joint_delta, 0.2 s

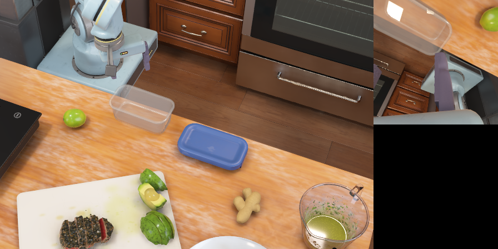R joints 38 7 -19 93 -20 90 144, 316 -345 175, 11 -3 -99, -76 -65 -6, 72. Torso joints 386. Camera 837 -1274 1244, -22 61 -77, 93 37 3

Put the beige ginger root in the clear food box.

R499499499487493517494500 T475
